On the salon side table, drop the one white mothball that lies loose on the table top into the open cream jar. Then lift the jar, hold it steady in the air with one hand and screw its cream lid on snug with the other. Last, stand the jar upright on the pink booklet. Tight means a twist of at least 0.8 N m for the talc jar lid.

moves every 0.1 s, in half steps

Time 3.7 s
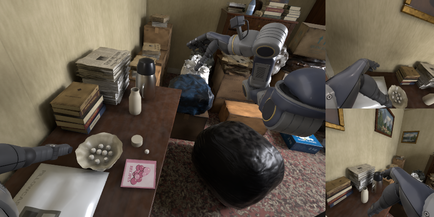C539 R535551394436575519484464592096t515488623i521606624m504606625r487607622l472604602e609580396 L455551283497563578600501504096t515512623i521394624m504394625r487393622l472396602e508589216

R503498497 L502498496
R503502497 L502502496
R501512498e497514501 L503514497e500516500
R501526498e497528501 L503528499e500530500
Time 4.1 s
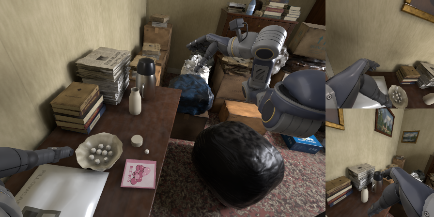C539 R535553394437575519484464592096t515488623i521606624m504606625r487607622l472604602e609582396 L456553283497563578600501504096t515512623i521394624m504394625r487393622l472396602e508590215

R501538498e500540500 L501540498e500540500
R503548497e502550496 L501548498e504548500
R503546497e501548498 L503544497e502546501
R503540497e498542499 L503540497e500542500
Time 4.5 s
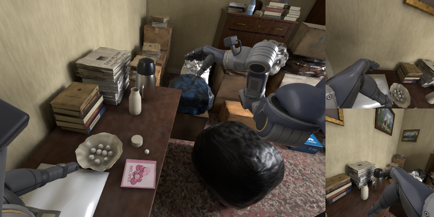C539 R535564394437575519484464592096t515488623i521606624m504606625r487607622l472604602e610592396 L455564283497563578600501504096t515512623i521394624m504394625r487393622l472396602e509600215

R502538496e497540501 L502538496e500540500
R501538498e497538501 L501538498e500540500
R501540498e500542500 L501540498e500542500
R503538497e500540500 L503540499e500540500
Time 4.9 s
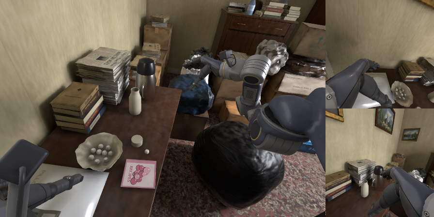C539 R534573394437575519484464592096t515488623i521606624m504606625r487607622l472604602e610601396 L455573283497563578600501504096t515512623i521394624m504394625r487393622l472396602e509609215

R503534497e499536502 L503536497e500538500
R503534497e497534501 L503534497e500536500
R501534498e497536501 L502534496e500536500
R501534498e497536501 L501534498e500536500
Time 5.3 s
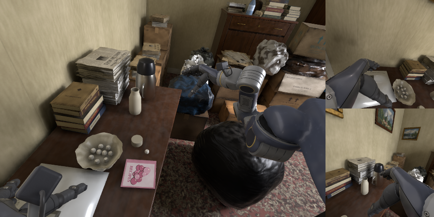C539 R535581394437575519484464592096t515488623i521606624m504606625r487607622l472604602e610610396 L455581283497563578600501504096t515512623i521394624m504394625r487393622l472396602e509617215

R502528496e498528504 L501528498e497530501
R503516497e497514507 L503514497e495518502
L503502497
hold
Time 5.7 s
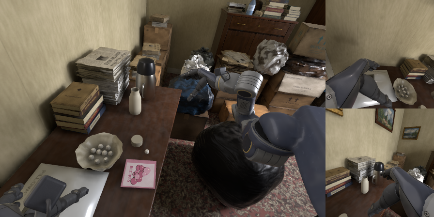C539 R535584394437575519484464592096t515488623i521606624m504606625r487607622l472604602e609613396 L455584283497563578600501504096t515512623i521394624m504394625r487393622l472396602e508622216

hold
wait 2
R501498498m500499500
Ri498500500m500485500r500492501l500499501
Ri496500500m500453485r500462496l502480507
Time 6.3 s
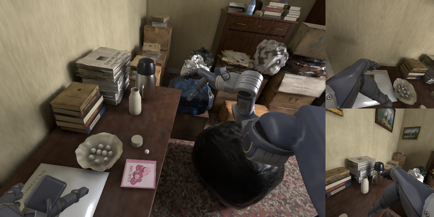C539 R535584394437575519484464592096t515488623i521606624m504606625r487607622l472604602e609613396 L455584283497563578600501504096t515512623i521394624m504394625r487393622l472396602e508622216

Ri495500500m501445465r502437471l505448498
Rm502457453r502446450l507437471
Ri498500500m502481464r502472451l505457452
Rr501495472l502486461
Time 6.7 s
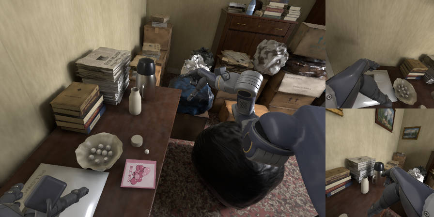C539 R535584394437575519484464592071t515488623i516604624m506545581r489540577l479538579e609613396 L455584283497563578600501504096t515512623i521394624m504394625r487393622l472396602e508622216

Rm501499494l500500482
Rm500500498r500501497l500501496
Rr500500498l501500498
Li501500500r500508501l500501501
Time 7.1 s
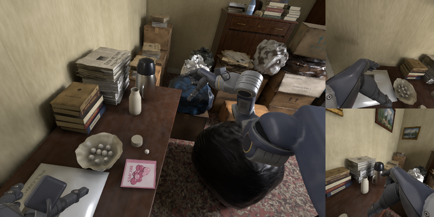C539 R535584394437575519484464592072t515488623i516605624m506544575r490540566l479539561e609613396 L455584283497563578600501504096t515512623i521394624m504394625r487393622l472396602e508622216

Li502500500m501500500r500538496l502520507
Lm502500500r502563471l505552498
Li502500500r502555450l507563471
Lr503528451l505543452
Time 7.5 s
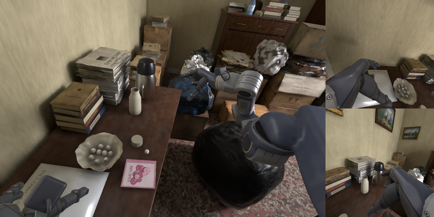C539 R535584394437575519484464592072t515488623i516605624m506544575r490540566l479539560e609613396 L455584283497563578600501504096t515512623i523395624m506394625r489459584l478457590e508622216

Ll502514461
Ll500500482
Lr500499497l500499496
R495508496500504500500t500508501i499492501 Ll501500498
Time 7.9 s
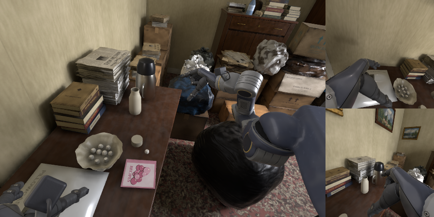C539 R534584394437575519484464592071t515488623i516605624m506544575r490540566l479539560e609613396 L455584283497563578600501504096t515512623i524395624m506394625r490460567l478461561e508622216

R484524491498512499500t500512501i499489501 Lr500500499
R472548485495514498500t500512501i500488501
R458570481495514498500t500512500i500487500e465514504
R451586478494512499500t500513500i500487500e468528499 L501500498
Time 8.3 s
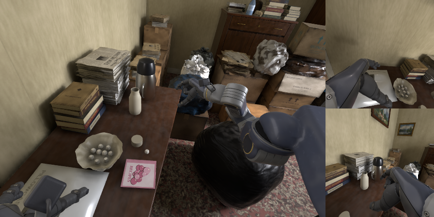C539 R527597391440577523493467594047t515503624i515588625m506544575r490540566l479539560e604614397 L455584283497563578600501504096t515512623i524395624m506394625r490460566l479461560e508622216

R452592474490506502500t500513500i500487500e473542488
R455594473490504502500t500506500i500495500l500500499e479554484
R459594473489502504500t501518498i502482498m500500497r500500498l500500498e489558475
R464596473489500506500t500503500i500498500m500500499r500500501l500500499e504560467
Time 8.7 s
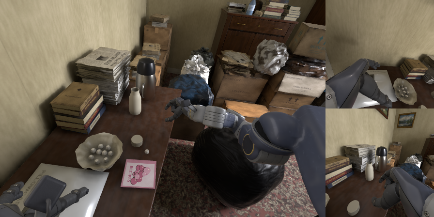C539 R516619385438577518497475597024t516519624i516573625m506544573r490540565l479539559e599626394 L455584283497563577600501504096t515512623i524395624m506394625r490460566l479461560e508622216

R468600473487498505500t500510499i501488499m500500499r500500499e517560462
R476600470486496507500t499494501i499507501m500500502r500500501l500500501e537558455
R486602467483492510500e562554444
R497590468480488511500m500500501e580526453
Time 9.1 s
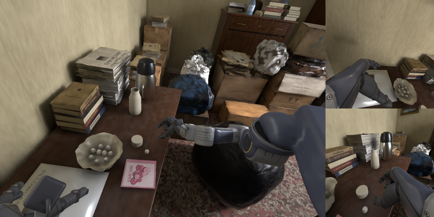C539 R511641378433574506494487599029t515516625i515577625m506544574r490540566l478539560e608638384 L455584283497563578600501504096t515512623i524395624m506394625r490460566l479461560e508622216

R503566473481484513500t500498500e582460497
R506552476482482512500e564390548
R505544485483482508500e540380553
R499530493488484508500e520410533
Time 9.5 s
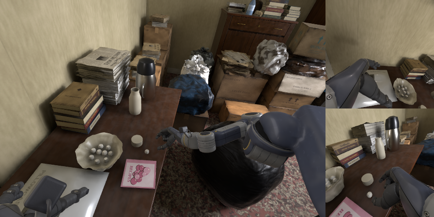C539 R511652373427568488482498598030t515515624i515578625m506544574r490540566l478539560e622622388 L455584283497563578600501504096t515512623i524395624m506394625r490460566l479461560e508622216

R497514497494490504500e507452518
R500502500497496501500
hold
hold
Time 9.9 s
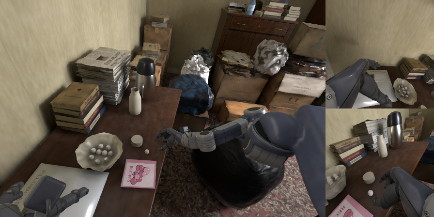C539 R511653373427566484479500598030t515515624i515578625m506544574r490540566l478539560e623616390 L455584283497563578600501504096t515512623i524395624m506394625r490460566l479461560e508622216

hold
hold
R503498497
hold
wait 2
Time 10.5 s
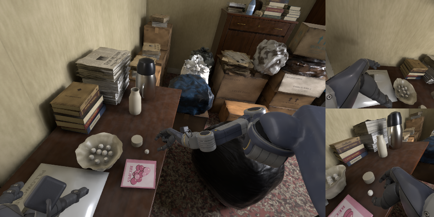C539 R511653373427566484479500598030t515515624i515578625m506544574r490540566l478539560e623616390 L455584283497563578600501504096t515512623i524395624m506394625r490460566l479461560e508622216

R484518493t500502500i500499500e463498519
R466538489t501512498i501489498m500500499r500500499l501501499e439512523
R461542489t500504500i500497500m501500500r500501500l501500500e444530512
R467538490t501511499i501490499m500500499r500500499l500500499e458536501
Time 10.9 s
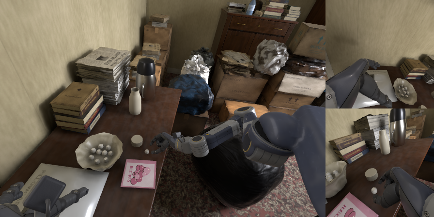C539 R504661371427567484479500598020t515522624i516572625m507544574r490540566l479539559e614619393 L455584283497563577600501504096t515512623i524395624m506394625r490460566l479461560e508622216

R474530490t501522494i502479494m500500497r500500497l500500498
R479524493t500505499i500495499m499500500r500499500l500501500
R489514495t499491502i499508502r500500501l500500501
Ri498515504m500500502
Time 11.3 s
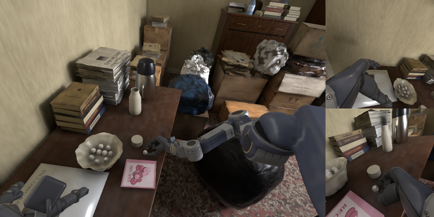C539 R500665370427566484479500598014t515527624i516568625m506543573r490540565l478539559e609624392 L455584283497563578600501504096t515512623i524395624m506394625r490460566l479461560e508622216

hold
Rt500497500
Rt500506500i500498500
Rt500509500i500495500
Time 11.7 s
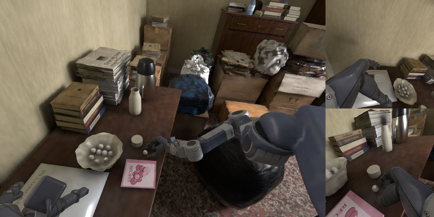C539 R500665370427567484479500598019t515524625i515572626m506543574r490540566l478539559e609625392 L455584283497563578600501504096t515512623i524395624m506394625r490460566l479461560e508622216

Rt500507500i500495500
Rt500506500i500494500
Rt500505500i500494500
Ri500494500
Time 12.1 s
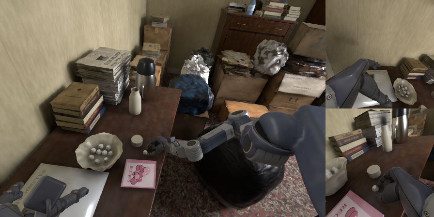C539 R500665370427567484479500598007t515532625i515565626m506543574r490540566l478539559e609625392 L455584283497563578600501504096t515512623i524395624m506394625r490460566l479461560e508622216

Rt500505500i500494500
Rt500505500i500494500
Rt500506500i501494500
Rt500506500i501494500
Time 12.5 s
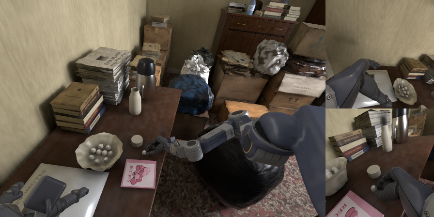C539 R500665370427567484479500598000t515537625i516558626m506543574r490540566l478539559e609624392 L455584283497563578600501504096t515512623i524395624m506394625r490460566l479461560e508622216

Rt500506500i501494500
Ri501494499
Rt501506498i501494498
Rt501511496i502490496m500500498r500501498l501500498
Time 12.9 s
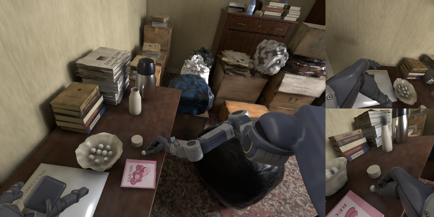C539 R500665370427567484479500598000t515541625i517553626m506543574r490540566l478539559e609625392 L455584283497563578600501504096t515512623i524395624m506394625r490460566l479461560e508622216

Rt501514495i502488495m500500497r500500497
Rm500500497r500500497l501501497
Rm500500497r500500497l501501497
R504482506500502500500m500500497r500500497
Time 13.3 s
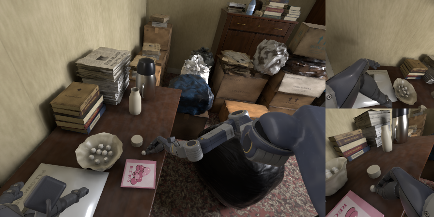C539 R500665370427567484479500598000t515543624i517553625m506544570r490540562l479540556e609625392 L455584283497563578600501504096t515512623i524395624m506394625r490460566l479461560e508622216

R508460517499506502500m500500497r500500497l500500498
R503444538499508502500t501511496i501489496m500500497r500500497l500500498e505464513
R493438560499510502500t500504498i500496499m500500497l500500498e500450520
R482442575499512502500t501503498i501497499r500501498l500501498e496456518
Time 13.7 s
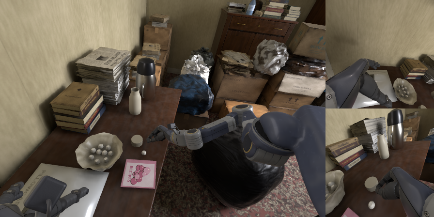C539 R499653381425566489486500599000t514543624i516553626m506544566r490540559l479540553e610617395 L455584283497563578600501504096t515512623i524395624m506394625r490460566l479461560e508622216

R477446582499512502500m500501500r500502500l500501500e491458516
R475448585501512503500m500500501l500500501e486454516
R474450587501512503500r500500502
R473452584499512502500m500500501
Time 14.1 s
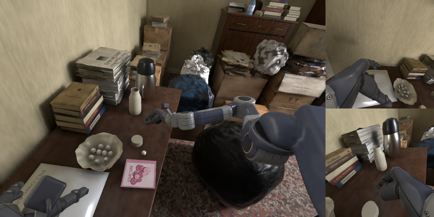C539 R493642401424565496495501600000t515542624i517553626m506544567r490541560l478540554e608608398 L455584283497563578600501504096t515512623i524395624m506394625r490460566l479461560e508622216

R473452584499512502500i500497499m500500501e477464512
R474452587502512501500l500500501e477462512
R473450584502512501500t500503499e469464510
R473450584501512503500e465466509
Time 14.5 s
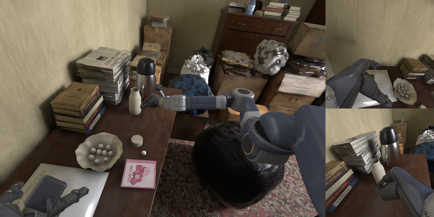C539 R486632420423564502504501600000t515542624i517553626m506544568r490541560l478540555e603600401 L455584283497563578600501504096t515512623i524395624m506394625r490460566l479461560e508622216

R472452586501512503500e468468508
R473454584502512501500l501500500e460474506
R473456580502512501500e454476506
R476464568502512501500e459484504
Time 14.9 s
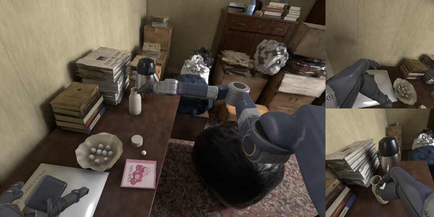C539 R480623439423564509513500599000t515542624i517553626m506544568r490541560l479540555e595593402 L455584283497563577600501504096t515512623i524395624m506394625r490460566l479461560e508622216

R479476552502510501500e462490501
R483490538502508501500e462494501
R484504530502508501500
R490506517502506501500
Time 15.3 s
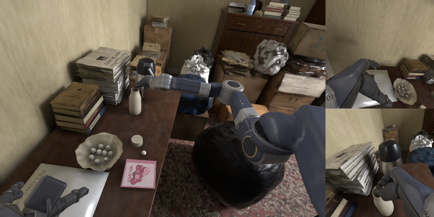C539 R476622448424563514518500598000t515542624i517553626m506544568r490541560l479540555e588592402 L455584283497563578600501504096t515512623i524395624m506394625r490460566l479461560e508622216

R497502503500504500500
hold
hold
hold
hold
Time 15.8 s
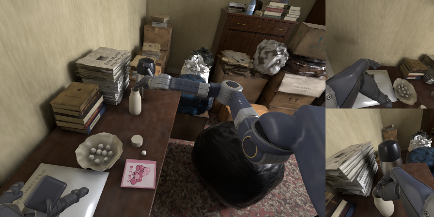C539 R475622448424563515520500598000t515542624i517553626m506544568r490541560l479540555e586592402 L455584283497563578600501504096t515512623i524395624m506394625r490460566l479461560e508622216

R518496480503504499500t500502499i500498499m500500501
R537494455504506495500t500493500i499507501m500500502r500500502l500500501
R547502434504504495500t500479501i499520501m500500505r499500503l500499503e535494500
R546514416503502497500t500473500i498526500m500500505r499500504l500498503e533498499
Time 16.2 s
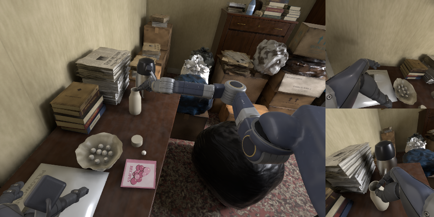C539 R482622440426565519522497597001t515535624i516560626m506544570r490541562l479540556e592592402 L455584283497563578600501504096t515512623i524395624m506394625r490460566l479461560e508622216

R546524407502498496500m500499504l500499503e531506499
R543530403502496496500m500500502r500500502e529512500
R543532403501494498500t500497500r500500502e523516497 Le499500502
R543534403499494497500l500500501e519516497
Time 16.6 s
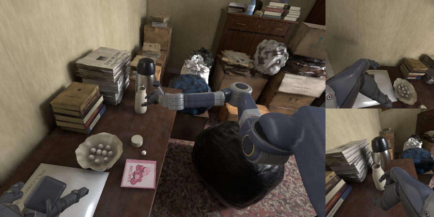C539 R491628420427566518520495598032t514514624i515580625m506543574r490541565l478539559e599594401 L455584283497563578600501504096t515512623i524395624m506394625r490460566l479461560e508622216

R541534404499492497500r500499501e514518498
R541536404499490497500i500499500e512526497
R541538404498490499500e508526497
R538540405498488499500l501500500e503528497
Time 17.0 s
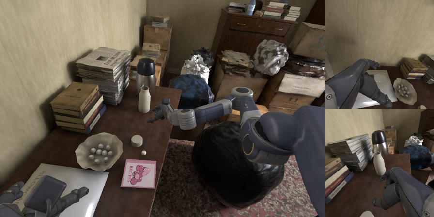C539 R500636399426566513514496599032t514514624i515579625m506544574r490540566l478539560e602599401 L455584283497563578600501504096t515512623i524395624m506394625r490460566l479461560e508622216

R537540407498486499500t500501500i500499500
R535542408498484499500e508564488
R528546412497480501500e509562484
R521548419497478501500e507540490
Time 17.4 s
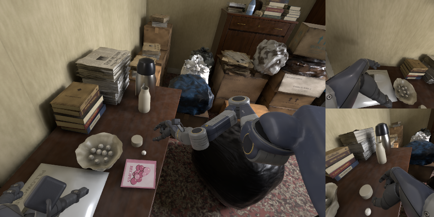C539 R507646379425567503502497600031t515515624i515579625m506544574r490540566l479539560e604610399 L455584283497563578600501504096t515512623i524395624m506394625r490460566l479461560e508622216

R508542442496478500500e507516494
R496532465495482502500e509502500
R496518485496488500500e507496499
R500504496498496499500
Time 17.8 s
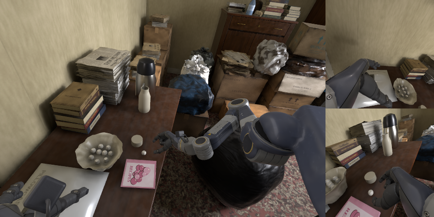C539 R507653369425566491488500599031t515515624i515579625m506544574r490540566l479539560e606612398 L455584283497563578600501504096t515512623i524395624m506394625r490460566l479461560e508622216

hold
hold
R481520498t500504500i500496500e482526496
R462540496t500505500i500495500e473560486
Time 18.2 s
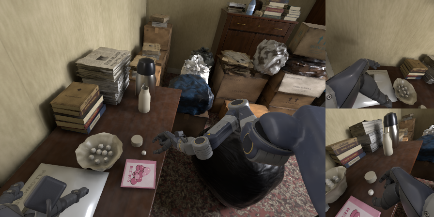C539 R506655369425566491488500599030t515516624i515578626m506544574r490540566l479539560e604614397 L455584283497563578600501504096t515512623i524395624m506394625r490460566l479461560e508622216

R459544493i500495500e472562483
R466538493t501503500i501496500e479554479
R471530496t501512498i501486497m500500498r500501498l500501498e486552476
R477522496t500502500i500496499m499500500r501500500l500501500e488538484
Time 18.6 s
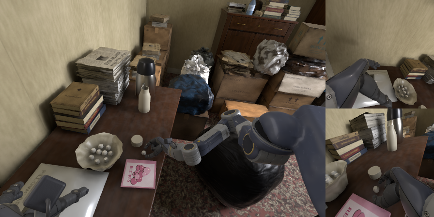C539 R498663368426566491488500599023t515520624i515573626m506544574r490540566l479539560e600627393 L455584283497563578600501504096t515512623i524395624m506394625r490460566l479461560e508622216

R488512497t500499500i500502500m500500501l500500501
Rr500500501
hold
hold
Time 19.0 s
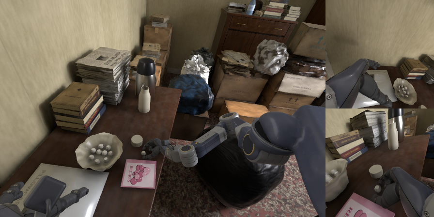C539 R496666368425566491488500599021t515521624i516572625m506544575r490540566l479539560e599629392 L455584283497563578600501504096t515512623i524395624m506394625r490460566l479461560e508622216

Rt500504500i499497500
Rt500505500
Ri500496500
Rt500503500i500496500
Rt500503500i500496500
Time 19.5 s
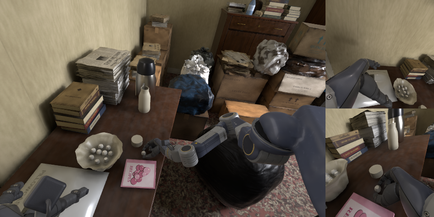C539 R496666368425566491488500599014t515526624i515568625m506544575r490540566l479539560e599629392 L455584283497563578600501504096t515512623i524395624m506394625r490460566l479461560e508622216

Ri500496500
Rt500503500i500496500
Rt500503500i500496500
Rt500503500i500496500
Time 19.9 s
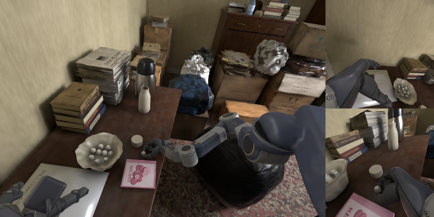C539 R496666368425566491488500599010t515529624i515564625m506544575r490540566l479539560e599629392 L455584283497563578600501504096t515512623i524395624m506394625r490460566l479461560e508622216

Rt500501500i500499500
Rt500503499i501496499m500500499l500500499
Rt500507498i501492497m500500497r500500497l500500497
Rt501510497i502489496l501500497
Ri501490497m500500497r500500497
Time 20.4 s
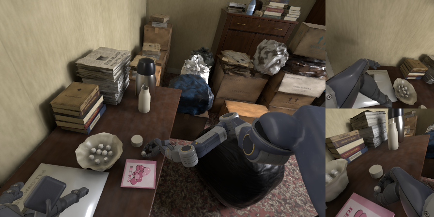C539 R496666368425566491488500599008t515530624i516562625m506544572r490540564l479539558e599629392 L455584283497563578600501504096t515512623i524395624m506394625r490460566l479461560e508622216

Rt501511497m500500497r500500497l501501497
Rm500500497
Rm500500497r500500497
R503496499m500500497r500500497l500500498
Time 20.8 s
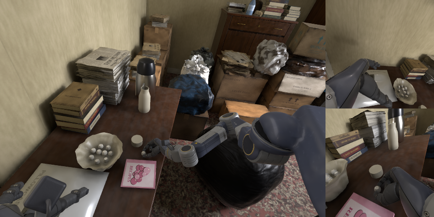C539 R496666368425566491488500599007t515530624i515562625m507544569r490540561l479540555e599629392 L455584283497563578600501504096t515512623i524395624m506394625r490460566l479461560e508622216

R508478506503508499500
R513456519503518497500m500500497r500501497l500500498
R514442541502526495500e480496504
R512436567502530495500m500500497l500501498e483486510
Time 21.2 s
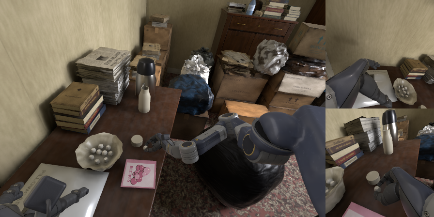C539 R498658374427568501501498600007t515530624i515562625m507544566r490541558l479540553e597629392 L455584283497563578600501504096t515512623i524395624m506394625r490460566l479461560e508622216

R507438582502530496500e490480513
R503444591501526498500m500501498r499501499e495476511
R500448594502524501500e497474512
R498448593502522501500e497476512
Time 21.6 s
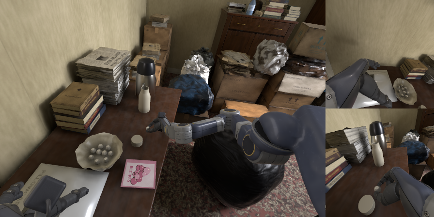C539 R499645394430569517521498598008t515530624i515562625m507545563r490542557l478541551e596624395 L455584283497563578600501504096t515512623i524395624m506394625r490460566l479461560e508622216

R496450592502520501500r500502499l500501499e492472512
R493452593502518501500e490468513
R491452594502518501500e490472513
R490452596501518503500e482468512
